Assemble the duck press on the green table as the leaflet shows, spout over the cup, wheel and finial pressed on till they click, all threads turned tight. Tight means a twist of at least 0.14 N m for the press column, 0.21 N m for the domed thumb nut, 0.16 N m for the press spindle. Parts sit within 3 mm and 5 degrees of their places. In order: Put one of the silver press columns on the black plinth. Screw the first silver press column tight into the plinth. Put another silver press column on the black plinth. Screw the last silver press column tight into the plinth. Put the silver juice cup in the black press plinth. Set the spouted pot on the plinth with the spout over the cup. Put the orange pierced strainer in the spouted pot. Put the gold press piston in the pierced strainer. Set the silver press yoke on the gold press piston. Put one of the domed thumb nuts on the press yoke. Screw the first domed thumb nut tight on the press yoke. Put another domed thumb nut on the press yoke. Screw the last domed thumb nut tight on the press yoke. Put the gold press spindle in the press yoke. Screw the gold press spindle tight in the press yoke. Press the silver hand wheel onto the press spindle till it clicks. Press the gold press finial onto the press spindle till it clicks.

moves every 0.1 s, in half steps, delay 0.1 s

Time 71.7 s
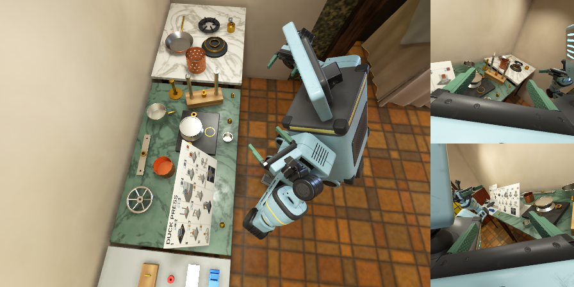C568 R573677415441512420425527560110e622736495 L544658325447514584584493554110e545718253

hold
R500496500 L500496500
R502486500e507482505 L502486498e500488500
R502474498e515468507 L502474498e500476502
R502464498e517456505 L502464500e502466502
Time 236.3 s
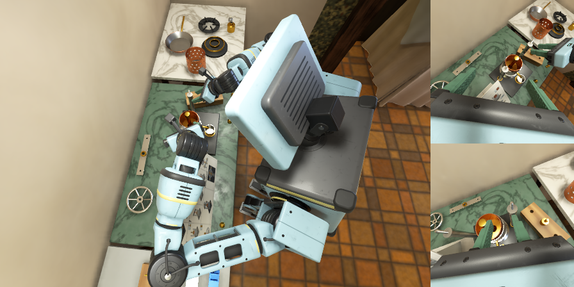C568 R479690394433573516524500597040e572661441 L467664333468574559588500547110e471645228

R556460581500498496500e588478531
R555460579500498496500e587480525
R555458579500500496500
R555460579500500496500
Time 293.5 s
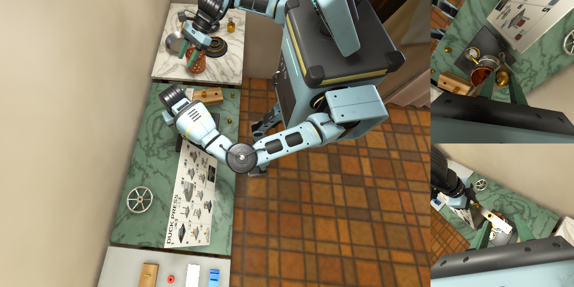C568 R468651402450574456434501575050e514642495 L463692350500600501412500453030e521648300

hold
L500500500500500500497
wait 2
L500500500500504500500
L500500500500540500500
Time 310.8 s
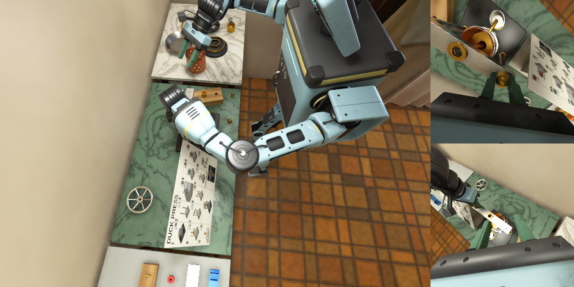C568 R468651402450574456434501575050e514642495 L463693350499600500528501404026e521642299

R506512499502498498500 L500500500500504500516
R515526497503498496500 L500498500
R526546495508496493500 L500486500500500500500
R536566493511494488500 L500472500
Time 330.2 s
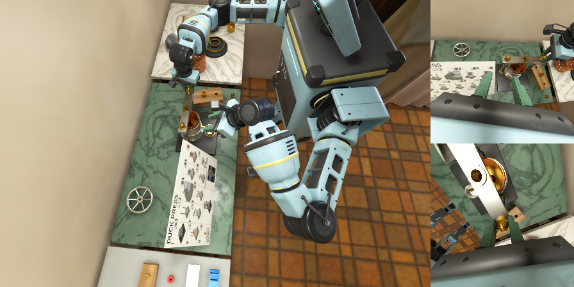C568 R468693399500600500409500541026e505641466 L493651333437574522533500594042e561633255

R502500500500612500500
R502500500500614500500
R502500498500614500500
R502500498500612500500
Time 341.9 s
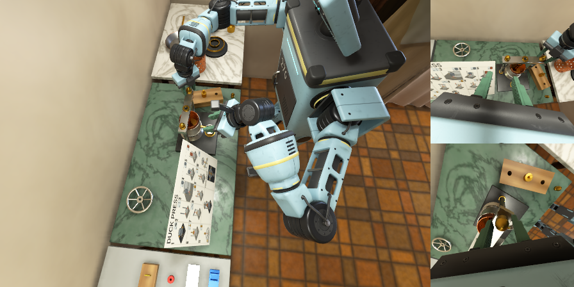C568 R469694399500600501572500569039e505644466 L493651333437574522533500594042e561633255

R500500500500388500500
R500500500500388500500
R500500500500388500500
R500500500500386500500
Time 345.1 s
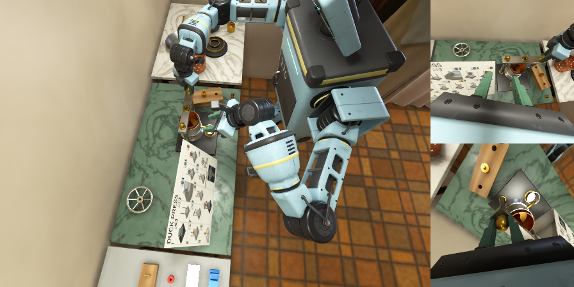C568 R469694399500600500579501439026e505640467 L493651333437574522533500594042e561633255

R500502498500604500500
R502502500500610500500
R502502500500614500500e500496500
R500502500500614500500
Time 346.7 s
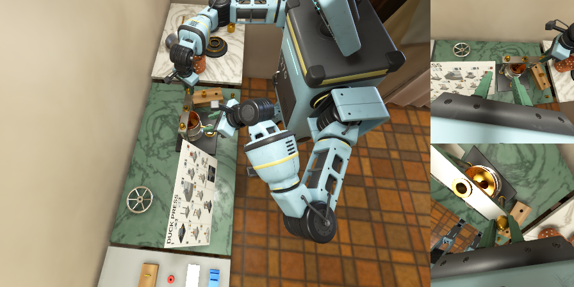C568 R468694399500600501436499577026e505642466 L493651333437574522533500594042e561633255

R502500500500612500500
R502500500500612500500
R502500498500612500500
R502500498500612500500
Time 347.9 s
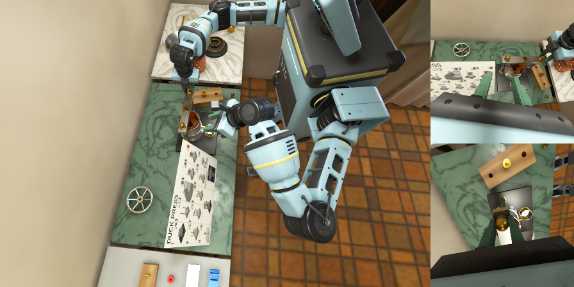C568 R469694399500600501598500482026e505646466 L493651333437574522533500594042e561633255

hold
R500500498500500500513
hold
R500500500
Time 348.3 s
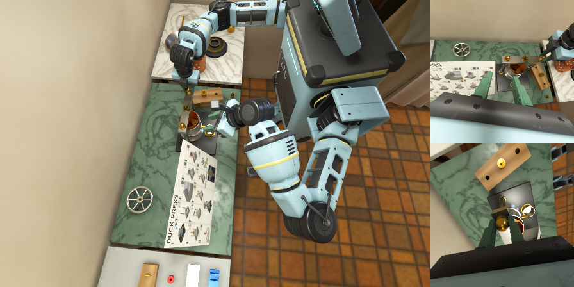C568 R469694399500600501598500479038e505646466 L493651333437574522533500594042e561633255

hold
R500500502500496500500
R500500500500460500500
R500500500500414500500
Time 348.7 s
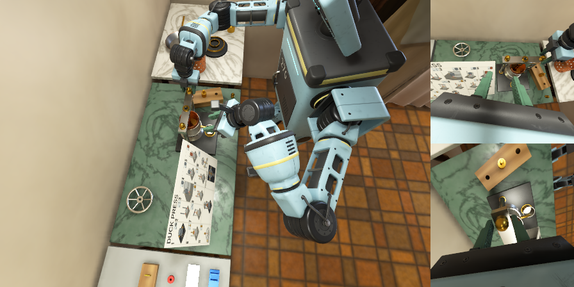C568 R469694399500600501600500492039e505646466 L493651333437574522533500594042e561633255

R500500500500390500500
R500500500500386500500
R500500500500384500500
R500500500500384500500
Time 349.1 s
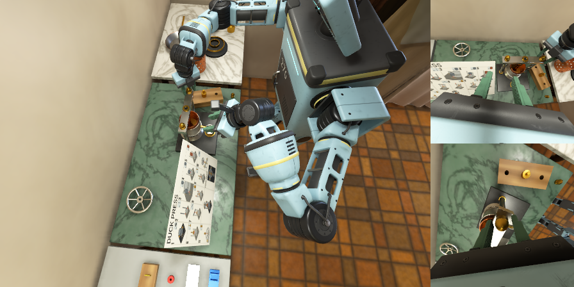C568 R469694399500600501579500561039e505645466 L493651333437574522533500594042e561633255

R500500500500384500500
R500500500500384500500
R500500500500384500500
R500500500500384500500
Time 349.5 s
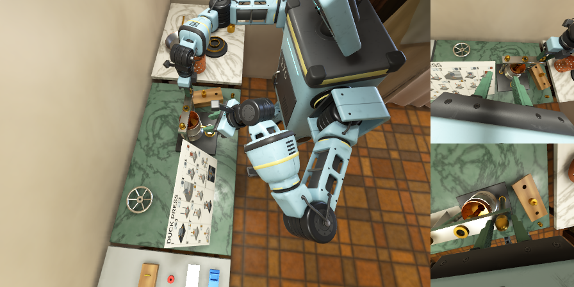C568 R469694399500600501503499600039e505644467 L493651333437574522533500594042e561633255

R500500500500386500500
R500500500500384500500
R498500500502384500500
R498500500502384500500
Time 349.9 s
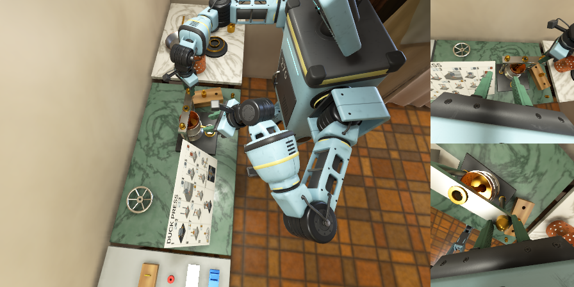C568 R468694399500600501419499558039e505642466 L493651333437574522533500594042e561633255

R500500498500384498500
R502500500500384498500
R500500500500384500500
R500500500500384500500
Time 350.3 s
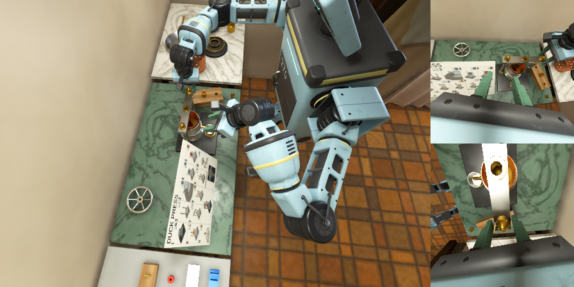C568 R469694399500600501403500474039e505641466 L493651333437574522533500594042e561633255

R500500500500384500500
R500500500500388500497
R500500500500424500500
R500500500500468500497
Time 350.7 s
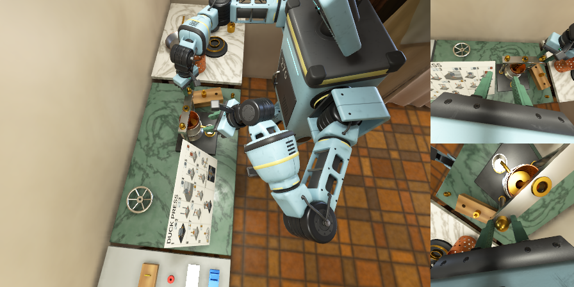C568 R469694399500600501447500415036e505641467 L493651333437574522533500594042e561633255

hold
R500500500500500500497
hold
R500500500500502500497
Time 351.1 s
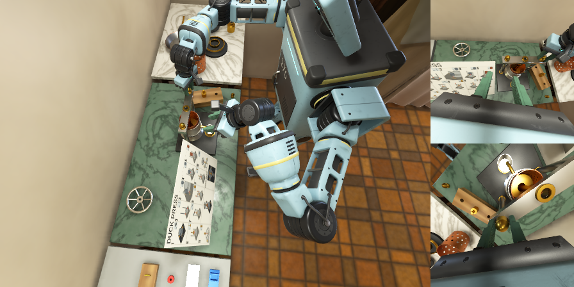C568 R469694399500600501450500413030e505641467 L493651333437574522533500594042e561633255

hold
R500500500500500500497
hold
R500500500500504500500
R500500500500540500500
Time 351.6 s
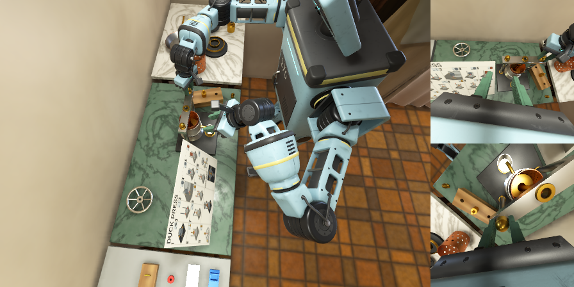C568 R469694399500600501450500413028e505641467 L493651333437574522533500594042e561633255

R500500500500586500500
R500500500500610500500
R500500500500614500500
R500500500500616500500
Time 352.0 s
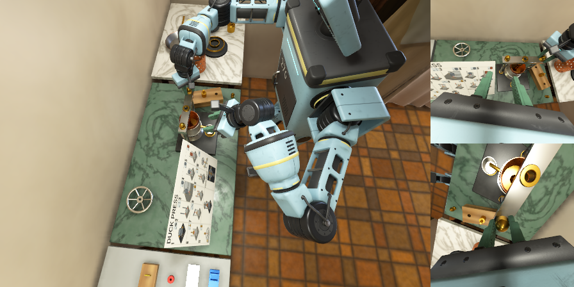C568 R469694399500600501408500461027e505641466 L493651333437574522533500594042e561633255

R500500500500616500500e500498502
R500500500500616500500
R500500500500616502500
R502500500500616502500
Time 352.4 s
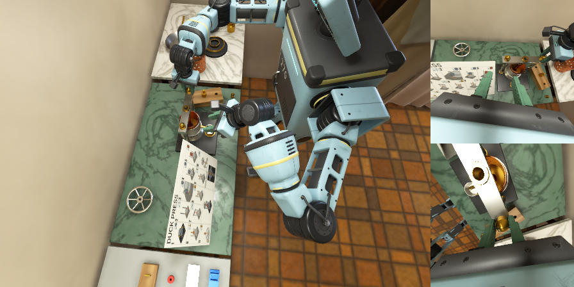C568 R468694399500600501407500536027e505641466 L493651333437574522533500594042e561633255

R502500500500616500500
R502500500500616500500
R502500500500616500500
R502500500500616500500
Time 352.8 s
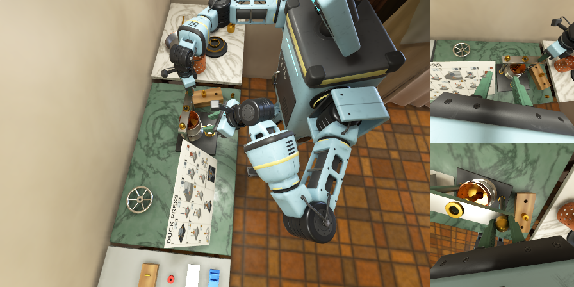C568 R468694399500600501468499595027e505642466 L493651333437574522533500594042e561633255

R502500498500616500500
R502500498500616500500
R502500498500616502500
R500500500500616502497
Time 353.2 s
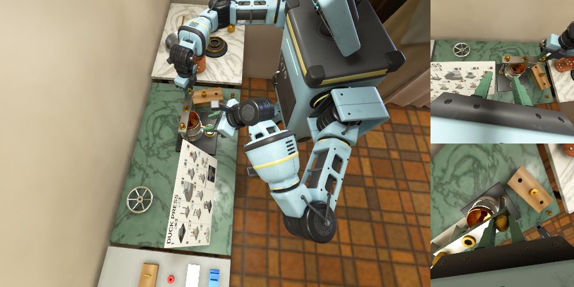C568 R469694399500600501553499585027e505644466 L493651333437574522533500594042e561633255

R500500500500614500497
R500500500500476500500
hold
hold
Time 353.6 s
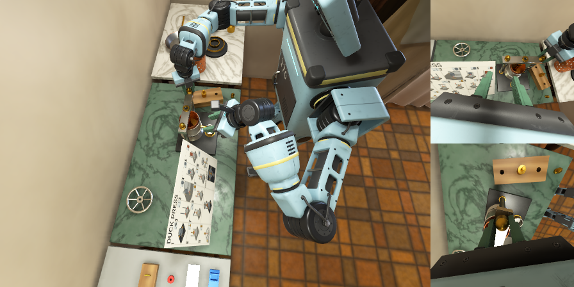C568 R469694399500600501583500555027e505645466 L493651332437574522533500594042e561633255

hold
R500500500
R500500500500500500504
R500500500500506500500
R500500500500510500500
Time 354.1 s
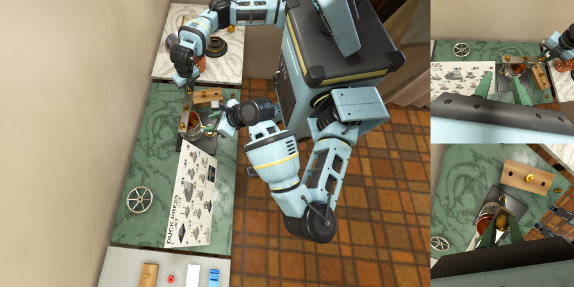C568 R469694399500600501578500563026e505644466 L493651333437574522533500594042e561633255

R500500500500512500500
R500500500500512500500
hold
hold
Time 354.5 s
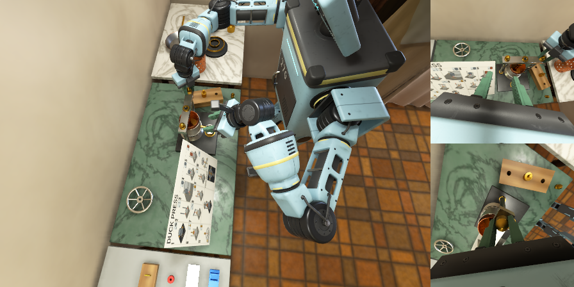C568 R468694399500600501581500558025e505645466 L493651333437574522533500594042e561633255

R500500500500504500516
hold
hold
hold
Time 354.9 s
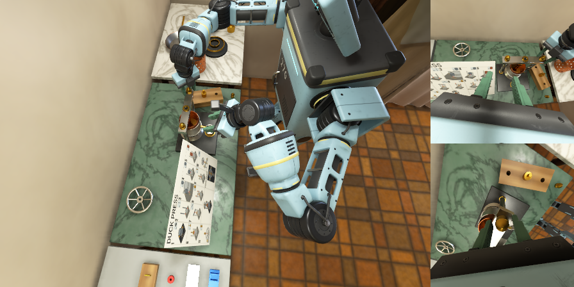C568 R468694399500600501582500557041e505645466 L493651333437574522533500594042e561633255

R500498500
R500486498500498500500
R500470498
R504452503
R507446514500500500503
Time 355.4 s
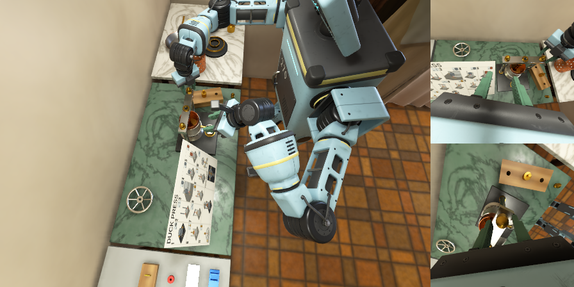C568 R469691399500600501582500557041e505643466 L493651333437574522533500594042e561633255

R519476547500502502500
R531518576500504500503
R535548585500504498500
R533564576500504498500
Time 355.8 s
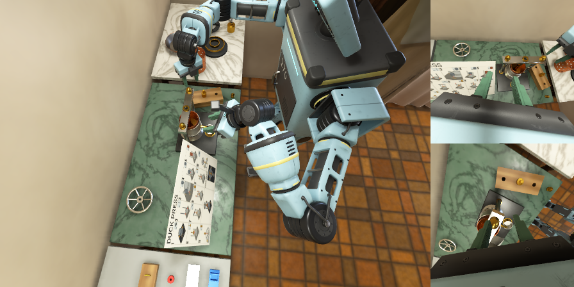C568 R473686408499600501583501556047e507642476 L493651332437574522533500594042e561633255

R528580563500504500500
R522590552500506500505
R517596544
R517596538500504498500
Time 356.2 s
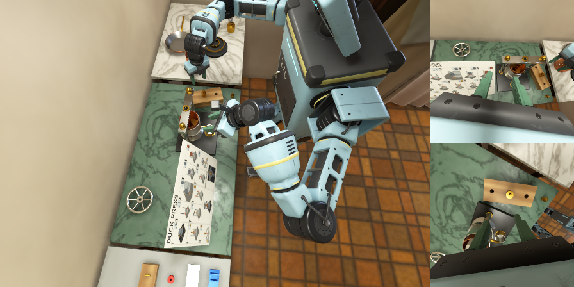C568 R479703422499600500585500553052e513650491 L494651333437574522533500594042e561633255

R514592531500504500500
R511580525500504500500
R507558518
R504536511500502500503
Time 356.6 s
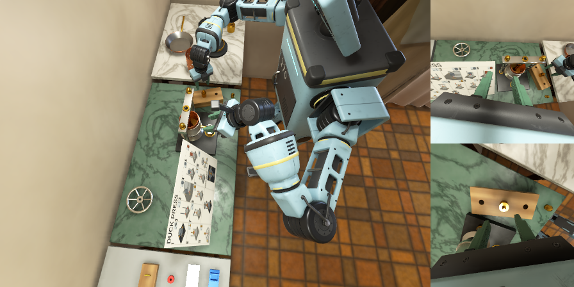C568 R483723430500600501586500551052e519659497 L493651333437574522533500594042e561633255

R501516504500500500500
hold
hold
R500500500
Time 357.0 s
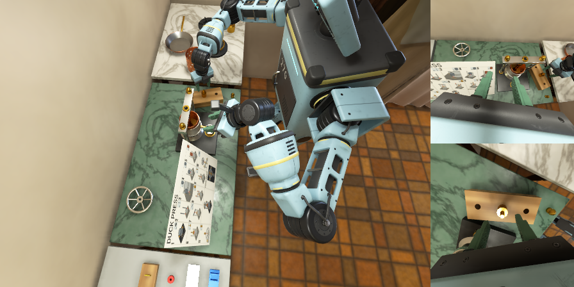C568 R483728431500600501586500551055e520661497 L493651333437574522533500594042e561633255

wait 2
R502512500e500498500
R502528502
R500542502
R500550502
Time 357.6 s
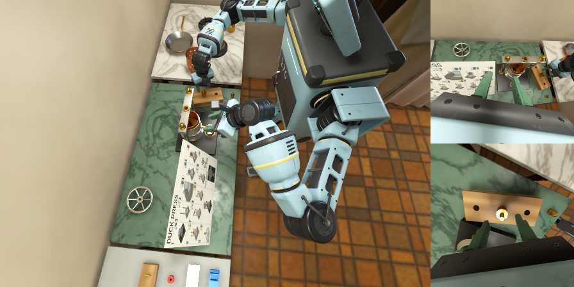C568 R483732431500600501586500551055e520662497 L494651333437574522533500594042e561633255

R500552500
R500548498
R500540500
R500530500
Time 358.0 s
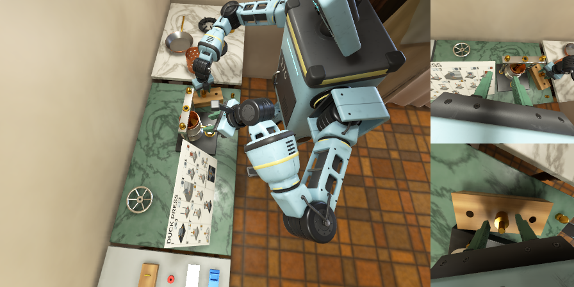C568 R483744431500600501586499551055e521668495 L493651333437574522533500594042e561633255

R500518500
hold
hold
R500500500500500500496
R500500500
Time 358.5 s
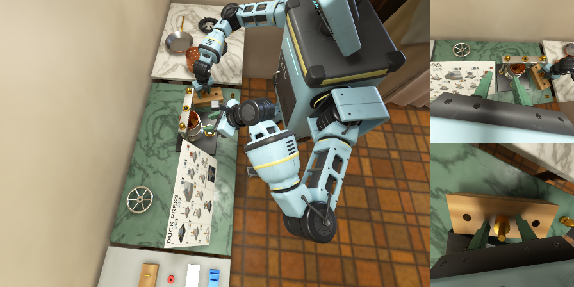C568 R483746431500600501586500551055e521669494 L493651333437574522533500594042e561633255

R500500500500500500496
R500498500500500500496
hold
R500500500500500500496
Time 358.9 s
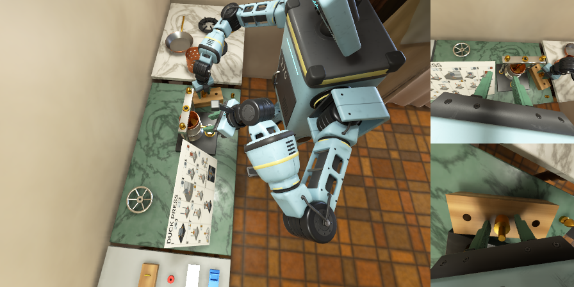C568 R483746431500600501586500551047e521669494 L493651333437574522533500594042e561633255

hold
R500500500500500500496
hold
R500500500500500500496
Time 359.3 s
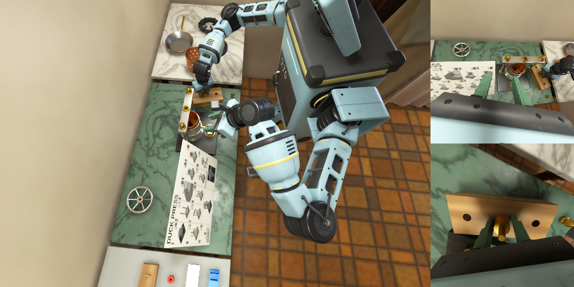C568 R483746431500600501586500551039e521669494 L493651333437574522533500594042e561633255

hold
R500500500500500500496
hold
R500500500500500500496
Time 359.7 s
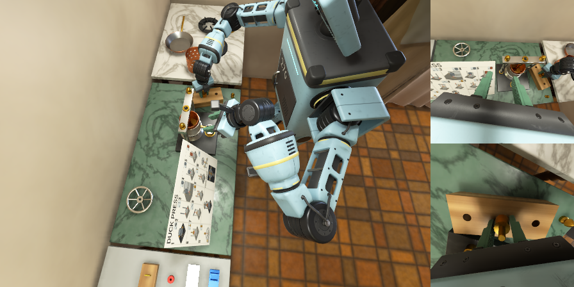C568 R483746431500600501586500551031e521669494 L493651333437574522533500594042e561633255

hold
R500500500500500500496
hold
R500500500500500500496
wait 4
R500488500
R500472500
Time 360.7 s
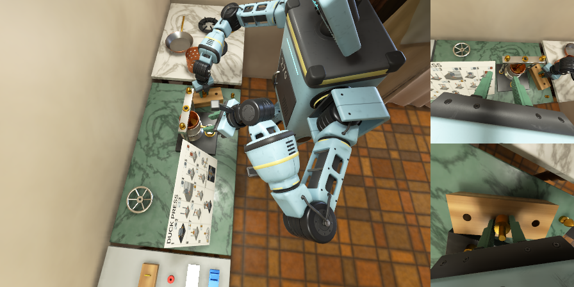C568 R483745431500600501586499551030e521668494 L493651333437574522533500594042e561633255

R500452500
R500438500
R500432500
R499430496500494500500e490464508
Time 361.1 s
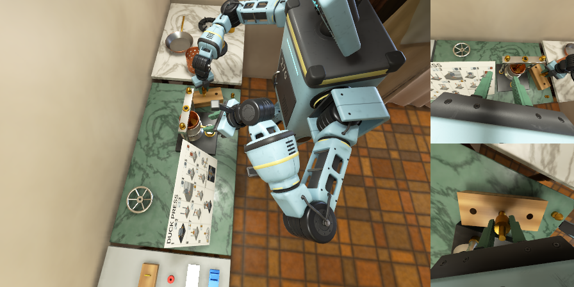C568 R483733431500600501586500551030e520663497 L493651333437574522533500594042e561633255

R498438491500470500500
R497444487500444500500
R496448481500430500500
R494450478500426500500
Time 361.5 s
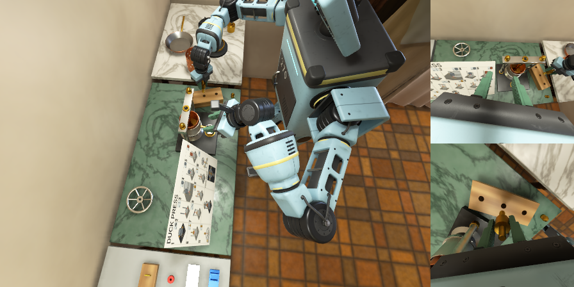C568 R482720429500600500563500578030e518656496 L493651333437574522533500594042e561633255

R495452476500424500500
R494452478500422500500
R494452478500422500500
R493450476500424502500e485468483
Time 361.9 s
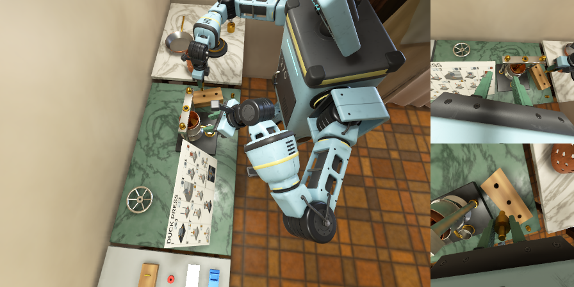C568 R481711424500600500516500599030e515652494 L493651333437574522533500594042e561633255

R495452474500424502500e486468481
R495454474500424500500e486472479
R495456473500422500500e486474477
R498456471500422500500
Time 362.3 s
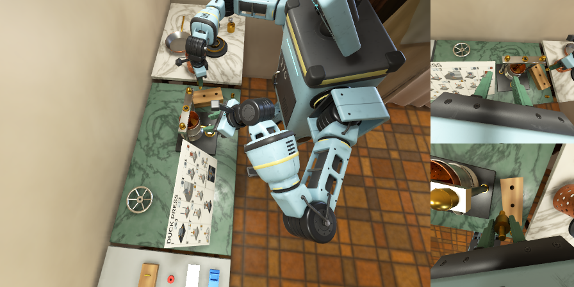C568 R480700418500600500452500588030e511645488 L493651333437574522533500594042e561633255

R499456467500424500500
R499458465500424500500
R499460463500422502500
R502464462500422502500
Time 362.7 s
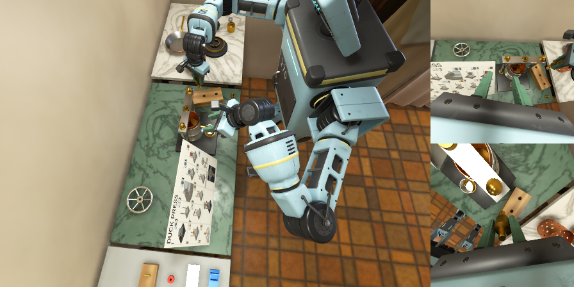C568 R479692411500600499415500553030e509641484 L493651333437574522533500594042e561633255

R502468462500424500500
R505470458500424500500
R505472456500424500500
R505474454500422500500
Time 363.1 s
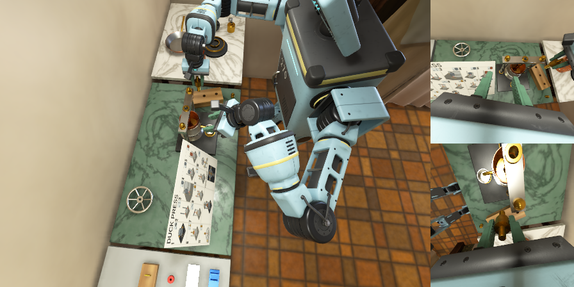C568 R480684401500600499400500491030e506637474 L493651333437574522533500594042e561633255

R503476454500422500500
R502478453500424502500
R496480452500424502500
R489482453500422500500
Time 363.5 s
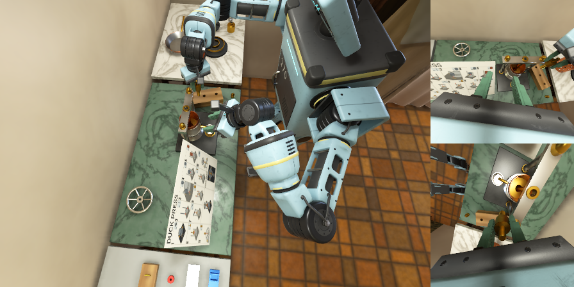C568 R480680391500600499423500437030e504634464 L493651333437574522533500594042e561633255

R483484456500422500500
R476484456500422502500
R470486459500424502500
R465490464500424502500
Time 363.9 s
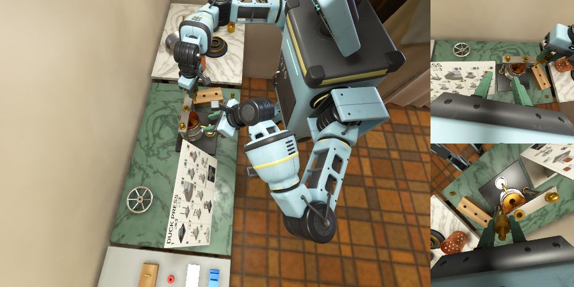C568 R475677381501600500470500404030e504632452 L493651333437574522533500594042e561633255

R463496470500428502500
R464498476500436502500
R473498484500454500500
R484498490500470500500
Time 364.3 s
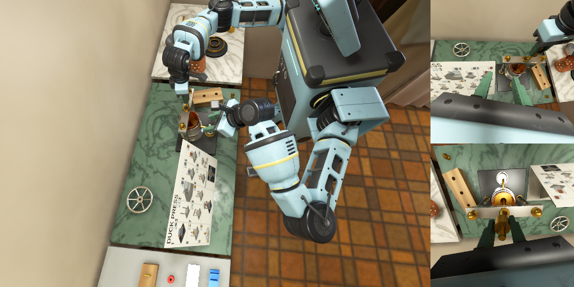C568 R467676376501600500516500401030e505631443 L493651332437574522533500594042e561633255

hold
R498498500500496502500
hold
hold
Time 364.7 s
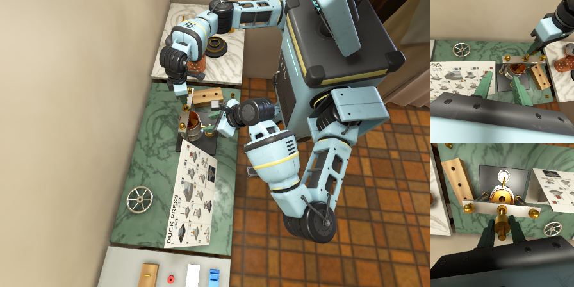C568 R466676376500600500523500403030e505631442 L493651333437574522533500594042e561633255

hold
R500502500
R500506500502500498500
R500508500
R500508500
